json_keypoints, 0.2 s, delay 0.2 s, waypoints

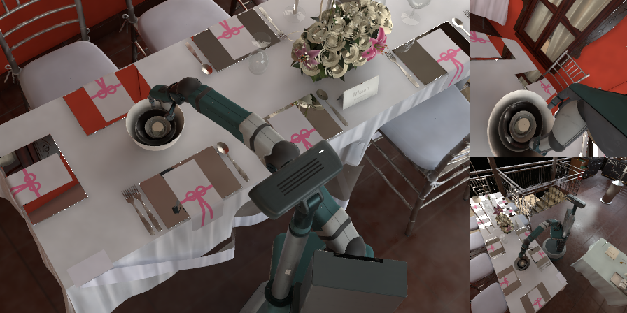R 471 614 183, 0 0 -100, 57 82 0, 44, tips 15 7 124, 15 87 125, 6 44 74. Camera -721 308 1999, 50 2 -86, 12 -99 4
{"arm": {"points": [470.0, 613.4, 303.2, 452.5, 587.4, 183.1, 488.8, 639.8, 183.3], "thumb": [15.4, 6.6, 124.4], "index": [15.3, 87.0, 125.5], "middle": [6.5, 43.8, 73.6]}}

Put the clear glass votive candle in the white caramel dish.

{"arm": {"points": [465.7, 606.5, 313.3, 447.7, 580.9, 193.1, 484.3, 633.0, 193.4], "thumb": [15.0, 6.1, 124.3], "index": [15.3, 86.8, 125.5], "middle": [6.5, 43.8, 74.1]}}
